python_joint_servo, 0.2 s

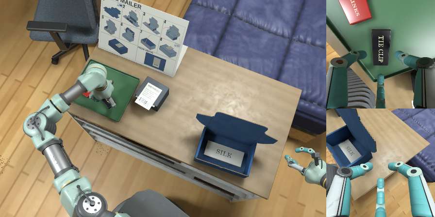R joints 82 46 -69 65 -90 84 -138, 653 -247 923, 28 67 -69, 67 -65 -36, 40, tips 0 -28 147, 24 14 147, -24 14 147. L joints 58 77 -56 90 120 -112 -115, 424 542 794, 0 0 -100, 95 30 0, 71, tips 0 44 146, 38 -21 147, -37 -21 147. Torso joints 244. Base. Camera 186 29 2052, 27 21 -94, 61 -79 0
right.servo_j([1.428, 0.801, -1.205, 1.141, -1.571, 1.472, -2.401])
right.gripper.move(0.040)
right.move_thumb(0.000, -0.028, 0.147)
right.move_index(0.024, 0.014, 0.147)
right.move_middle(-0.024, 0.014, 0.147)
left.servo_j([1.010, 1.336, -0.982, 1.575, 2.086, -1.963, -1.999])
left.gripper.move(0.071)
left.move_thumb(0.000, 0.044, 0.146)
left.move_index(0.038, -0.021, 0.147)
left.move_middle(-0.037, -0.021, 0.147)
torso.move(0.244)
base.move(0.000, 0.000, 0.000)

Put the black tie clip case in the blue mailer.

left.servo_j([1.011, 1.334, -0.984, 1.579, 2.085, -1.964, -1.992])
left.move_thumb(0.000, 0.043, 0.146)
left.move_index(0.037, -0.021, 0.147)
left.move_middle(-0.037, -0.022, 0.146)
